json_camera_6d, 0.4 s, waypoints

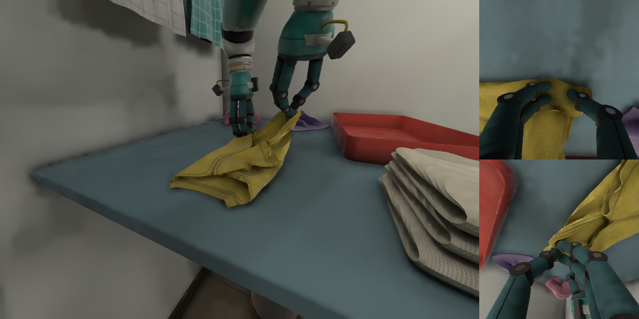R 106 -110 330, 1 70 72, -94 26 -24, 0, tips 0 -6 146, 12 6 147, -12 5 148. L 18 -76 445, 10 93 35, 41 -36 84, 22, tips 0 20 145, 12 -19 146, -12 -19 147. Base. Head 17 23. Camera 123, 0 -92 -39
{"right": {"position": [0.106, -0.110, 0.330], "rotation": [0.351, 0.669, -0.655, -0.936, 0.258, -0.238], "gripper": 0.000, "thumb": [0.000, -0.006, 0.146], "index": [0.012, 0.006, 0.147], "middle": [-0.012, 0.005, 0.148]}, "left": {"position": [0.018, -0.076, 0.445], "rotation": [-0.907, -0.059, 0.417, 0.409, -0.364, 0.837], "gripper": 0.022, "thumb": [0.000, 0.020, 0.145], "index": [0.012, -0.019, 0.146], "middle": [-0.012, -0.019, 0.147]}, "base": [0.000, 0.000, 0.000], "head": [0.299, 0.401]}

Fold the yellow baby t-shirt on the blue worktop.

{"right": {"position": [0.111, -0.105, 0.330], "rotation": [0.427, 0.664, -0.614, -0.904, 0.327, -0.276], "gripper": 0.000, "thumb": [0.000, 0.025, 0.126], "index": [0.012, -0.019, 0.133], "middle": [-0.012, -0.022, 0.133]}, "left": {"position": [0.018, -0.075, 0.445], "rotation": [-0.907, -0.058, 0.418, 0.409, -0.362, 0.838], "gripper": 0.023, "thumb": [0.000, 0.021, 0.145], "index": [0.012, -0.020, 0.147], "middle": [-0.012, -0.020, 0.147]}, "base": [0.000, 0.000, 0.000], "head": [0.300, 0.400]}
